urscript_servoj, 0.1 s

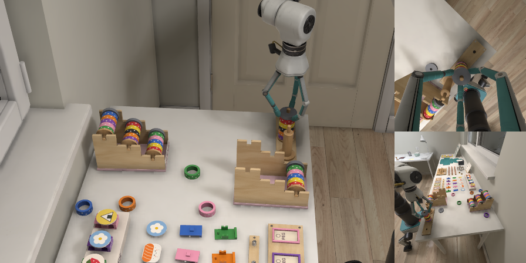R joints 69 93 -81 132 -100 78 45, 291 -339 107, 0 0 -100, -100 8 0, 38, tips 0 -23 197, 24 15 198, -21 13 198. Torso joints 325. Base. Camera 712 891 1115, -10 -76 -64, -99 15 -2
servoj([1.1998, 1.6171, -1.4080, 2.3096, -1.7427, 1.3668, 0.7916])
rq_move(200)
set_thumb([0.000, -0.023, 0.197])
set_index([0.024, 0.015, 0.198])
set_middle([-0.021, 0.013, 0.198])
set_torso([0.325])
set_base([0.000, 0.000, 0.0000])

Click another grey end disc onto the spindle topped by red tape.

servoj([1.1915, 1.6193, -1.4167, 2.3054, -1.7497, 1.3523, 0.7871])
rq_move(221)
set_thumb([0.000, 0.009, 0.185])
set_index([-0.020, -0.011, 0.178])
set_middle([0.020, -0.011, 0.179])
set_torso([0.324])
set_base([0.000, 0.000, 0.0001])
